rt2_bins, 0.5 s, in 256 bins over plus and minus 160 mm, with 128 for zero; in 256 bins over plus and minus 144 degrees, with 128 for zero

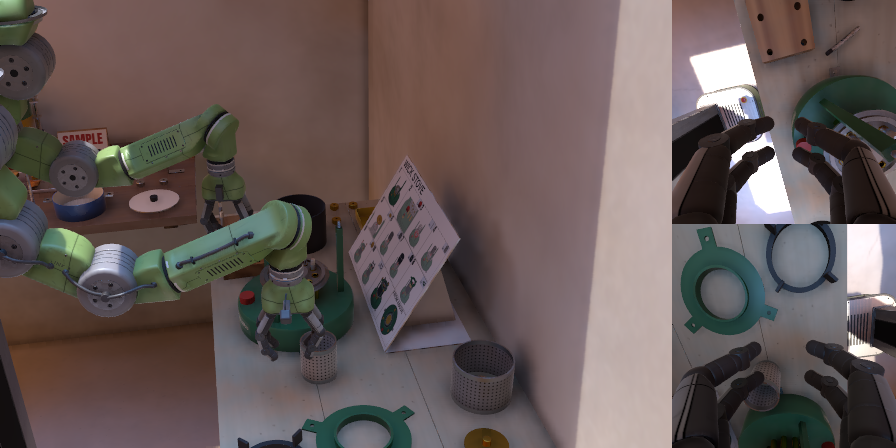R 541 -223 159, 0 0 -100, -99 13 0, 46, tips 18 -31 147, 18 31 147, -18 31 146, -18 -31 146. L 446 180 188, 1 -1 -100, 98 -22 1, 21, tips 18 18 147, 18 -18 146, -18 -18 146, -18 18 146. Base. Camera 458 -1354 1034, 13 87 -48, 99 -16 -2

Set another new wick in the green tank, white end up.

0 128 128 128 128 128 128 162 128 128 128 128 128 128 128 128 128 128 128 128 122 219 105 128 128 128 213 128 128 128 128 128 128 128 128 128 128 128 128 128 128 128
